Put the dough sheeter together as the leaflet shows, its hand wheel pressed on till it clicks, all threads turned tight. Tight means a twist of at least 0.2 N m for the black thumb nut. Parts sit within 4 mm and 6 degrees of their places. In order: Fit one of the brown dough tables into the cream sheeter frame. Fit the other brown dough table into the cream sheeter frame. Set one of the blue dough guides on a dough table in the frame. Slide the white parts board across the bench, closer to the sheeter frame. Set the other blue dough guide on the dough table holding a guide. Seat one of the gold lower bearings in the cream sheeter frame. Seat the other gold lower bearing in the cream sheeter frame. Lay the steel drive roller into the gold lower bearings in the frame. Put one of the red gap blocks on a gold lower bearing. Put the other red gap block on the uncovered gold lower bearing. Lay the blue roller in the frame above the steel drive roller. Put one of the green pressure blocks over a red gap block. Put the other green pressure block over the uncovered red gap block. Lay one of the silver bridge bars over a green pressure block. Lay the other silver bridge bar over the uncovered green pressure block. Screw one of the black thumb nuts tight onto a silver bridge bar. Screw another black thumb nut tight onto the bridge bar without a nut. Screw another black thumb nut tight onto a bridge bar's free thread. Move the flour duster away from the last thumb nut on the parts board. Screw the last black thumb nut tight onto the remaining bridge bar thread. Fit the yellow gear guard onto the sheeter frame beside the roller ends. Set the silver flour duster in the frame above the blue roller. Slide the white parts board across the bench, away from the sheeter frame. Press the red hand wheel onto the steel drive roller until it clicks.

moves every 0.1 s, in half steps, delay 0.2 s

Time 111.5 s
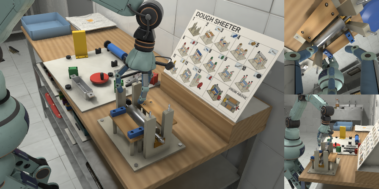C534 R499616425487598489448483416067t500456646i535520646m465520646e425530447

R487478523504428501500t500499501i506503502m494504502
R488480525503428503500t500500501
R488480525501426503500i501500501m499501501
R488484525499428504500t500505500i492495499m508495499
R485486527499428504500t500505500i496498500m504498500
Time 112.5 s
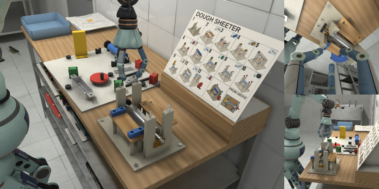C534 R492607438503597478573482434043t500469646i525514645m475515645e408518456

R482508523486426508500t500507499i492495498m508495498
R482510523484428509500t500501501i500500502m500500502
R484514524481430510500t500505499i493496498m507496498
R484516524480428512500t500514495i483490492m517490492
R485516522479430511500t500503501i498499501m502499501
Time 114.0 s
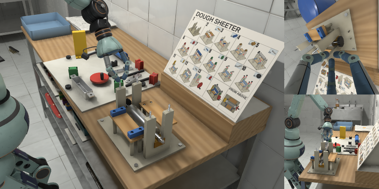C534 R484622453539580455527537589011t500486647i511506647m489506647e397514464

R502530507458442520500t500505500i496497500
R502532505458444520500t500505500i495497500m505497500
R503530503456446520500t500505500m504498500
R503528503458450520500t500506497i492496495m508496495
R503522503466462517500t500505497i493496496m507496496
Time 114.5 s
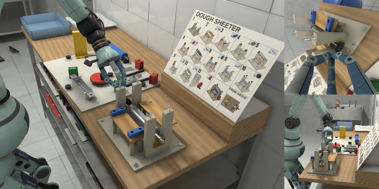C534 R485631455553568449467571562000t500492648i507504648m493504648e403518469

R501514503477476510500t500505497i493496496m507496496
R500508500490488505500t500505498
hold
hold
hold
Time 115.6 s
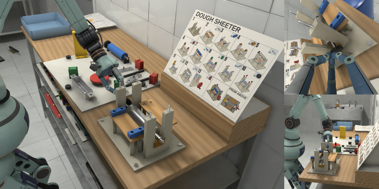C534 R486639455556564448454577544000t500493647i506504647m494504647e411523473

R500524500
R501514498i494496497
R504506495
R505500491
R505500493
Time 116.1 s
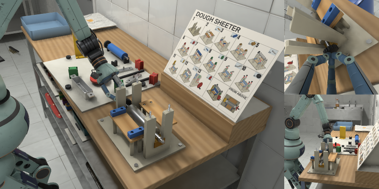C534 R486645454556564448454577544000t500492647i506503648m494503648e415527474

R502500494
Rt500509495i488493492m512493492
Rt500504498i494496496m506496496
hold
Rt500503498i494497497m505497497
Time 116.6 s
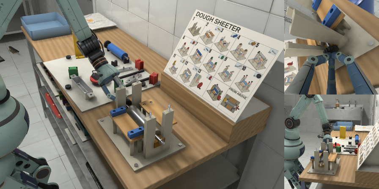C534 R487645453556564448454577544000t500493647i506503647m494503647e415527474

Ri494497497
R499498502
R498492506
R495482507
R496468505
R499456502
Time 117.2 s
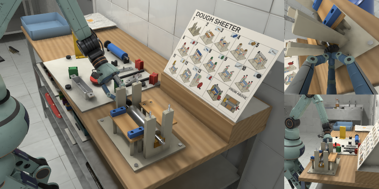C534 R486643454556564448454577544000t500492647i506504647m493503647e414525473

R500456500
R500466500
R500482500i495497497
hold
R500500500
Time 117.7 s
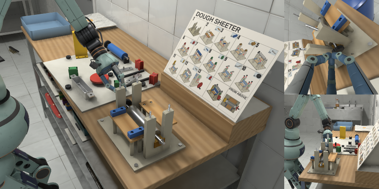C534 R486634454556564448454577544000t500492647i506503647m493503647e407520471

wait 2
R504500519507506498500
R508502540519512496500
R513502565530522494500
R516504586538530495500m505497497
R516504586539532498500t500502499i497499498m503498498
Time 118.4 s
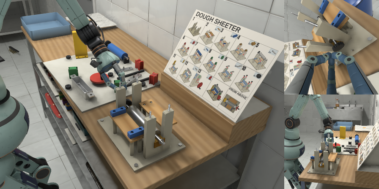C534 R487634462553569451460571558000t500492647i506503647m494503647e407521473

R515504577535530498500t500497499i503502499m497502499
R515502568531528497500t500493499i507504499m493504499
R513502565529526498500t500494500
R513504565526526499500t500493500i507504500m493504500
R513504567528528500500t500493501i507504501m493504501
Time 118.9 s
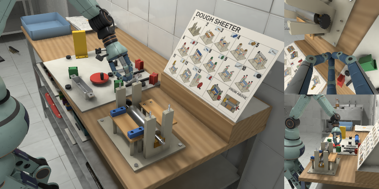C534 R491635482544581461481551584007t500488646i510506646m490505646e409524477

R513504565527530502500
R513502565525530501500t500494500i505503500m495503500
R513504565525528503500i503502500m497502500
R513504565523528502500t500495500i504503500m496503500
R513504565523530502500t500497500i503502500m497502500
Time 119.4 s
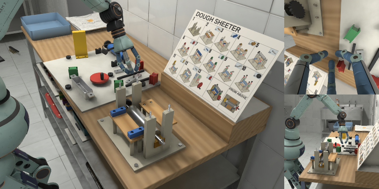C534 R494636502532590472508527596028t500478646i519511647m481511647e414529483

R513504565524532505500t500495500i504503500m496503500
R513502565521532506500t500497500
R513504565521532506500t500495500i505503500m495503500
R513506565519532505500
R513506565519532507500t500496500i504502500m496502500
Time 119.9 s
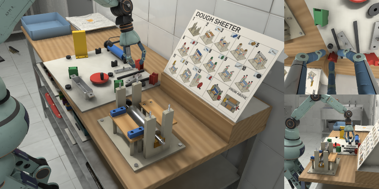C534 R498637519523596482533510594038t500472646i523514647m477514647e420537489

R514508574520536510500t500497500
R517512584522542510500
R519520591520546514500
R519526591518546515500
R514528570513538511500
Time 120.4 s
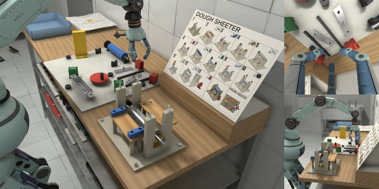C534 R501639539510599494564498577048t500468646i527516647m472516647e429553497

R509524544506524507500
R505514521
R502504507502502501500
R500500500
hold
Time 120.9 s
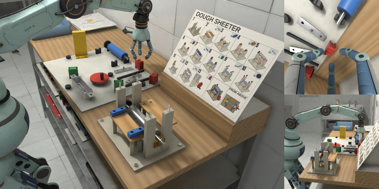C534 R504645553501600500581499559048t500467646i528516647m472516647e434569502

hold
hold
R500512500
R500524500501502498500
R500534500
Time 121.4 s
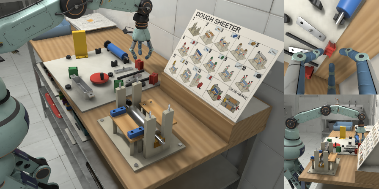C534 R504646553501600501581499559048t500467646i528516647m472516647e434569502

R500534500
R500528500
R500516500
R500508500
hold
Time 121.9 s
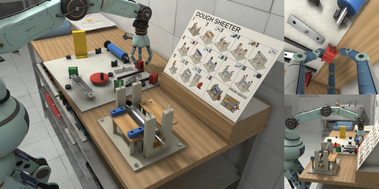C534 R504654553501600501581498558048t500467646i528516647m472516647e434571503

hold
Rt500505500i495497500m505497500
hold
Rt500505500
Rt500505500i495497500m505497500
Rt500505500i495497500m505497500
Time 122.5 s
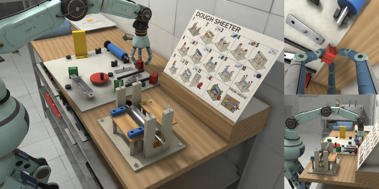C534 R504654553501600501581498558040t500472646i524514647m476514647e435571503

Rt500499500i495497500m505497500
Rt500503499i497498498m503498498
Rt500507497i494495496m506495496
Rt500510497i493494496m507495496
Rm506495497
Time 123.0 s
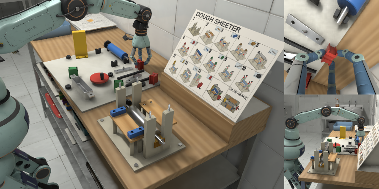C534 R504654553501600501581498558033t500473647i519512647m481512647e435571503

Ri493495497m507495497
hold
hold
R501480498
R500460496
R503446482500506500500
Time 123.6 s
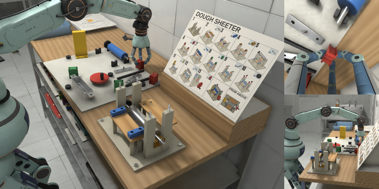C534 R504652553501600501581498558028t500474647i516512645m484512645e434570503

R505442464500512500500
R508442435500520500500
R510442407500528500500
R513446389501534503500
R514452379501538503500
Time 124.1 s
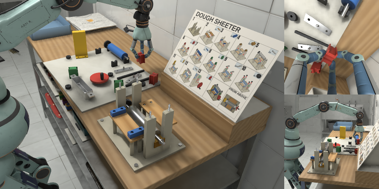C534 R506636536502600501590498543028t500474647i516512645m484512645e432555494

R516456375500538500500
R515458377499538502500
R515458377499538502500
R516460375499538502500
R516462375499538502500
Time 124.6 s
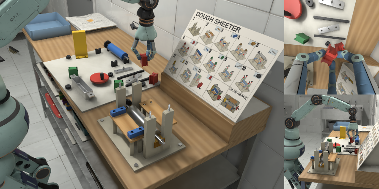C534 R509625506501600502599499512028t500474647i516512645m484512645e429540477

R516462375499540502500
R516462375500540500500
R515460377500538500500
R513462377499538502500
R514462375499538502500
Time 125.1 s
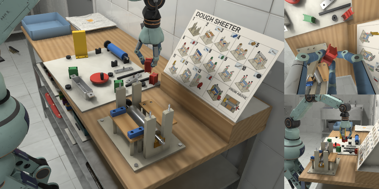C534 R513615472501600503597499475028t500474647i516512645m484512645e428534462

R513464377499538502500
R511466376499538502500
R508468372499540502500
R508472374499540502500
R508474374499538502500
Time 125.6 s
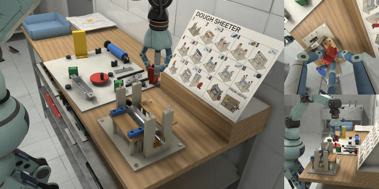C534 R516605437500600503581502442028t500474647i516512645m484512645e430536447

R507478376499538504500
R507490393499534504500
R507504410499528502500
R505520436500520500500
R504534461500514500500
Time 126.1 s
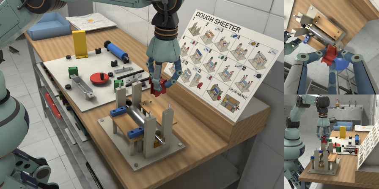C534 R518601406499600504558504419028t500474647i516512645m484512645e436546431

R503542482
R502542494
R501524498
R500506500
hold
